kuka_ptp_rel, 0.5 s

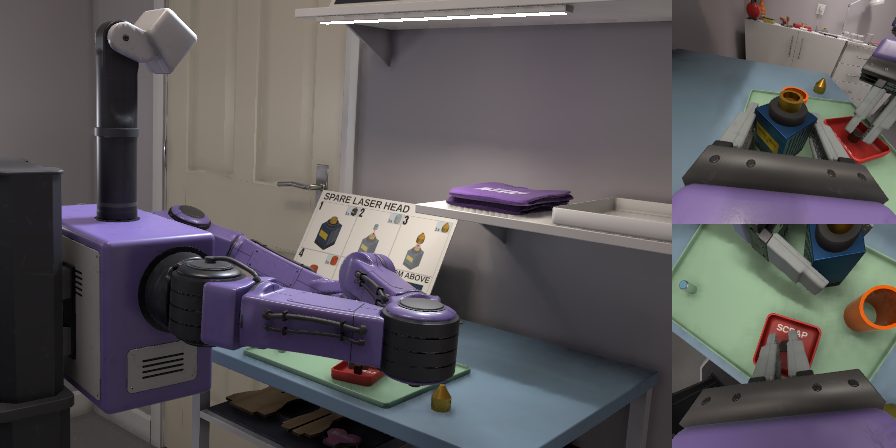R joints 88 67 91 131 -79 -70 -146, 451 -130 36, 32 40 -86, 78 -62 0, 15. L joints 89 23 69 77 26 -38 78, 571 -105 46, 6 -98 -20, -100 -6 0, 70. Torso joints 567. Base. Camera -434 -1113 499, 63 76 -16, 77 -63 5

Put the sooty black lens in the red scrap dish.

R: PTP_REL {A1 -0.03, A2 -0.01, A3 -0.11, A4 -0.03, A5 -0.08, A6 0.14, A7 -0.07}
R: GRIP(30.0)
L: GRIP(60.4)
